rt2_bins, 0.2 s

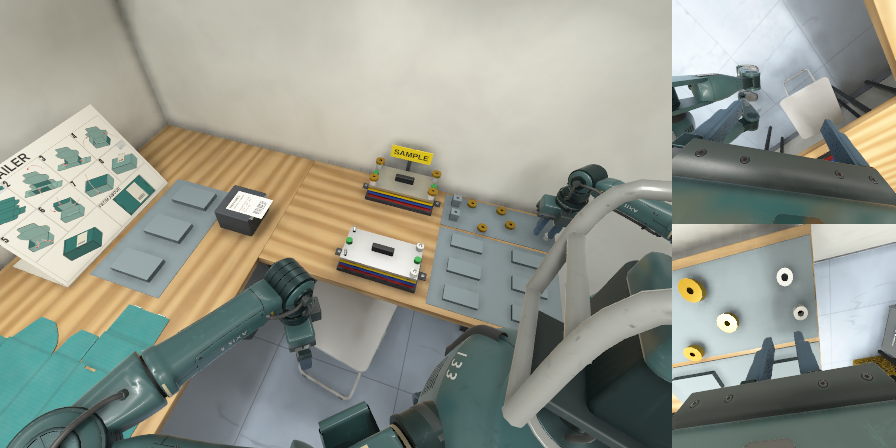R 371 -542 903, -1 0 -100, -65 -76 0, 29. L 320 221 998, 0 0 -100, 100 -10 0, 110. Base. Camera 67 263 1654, 58 -26 -77, -39 -92 2

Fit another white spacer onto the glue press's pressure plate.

0 127 107 122 128 128 128 188 128 128 128 128 128 128 0 128 128 128
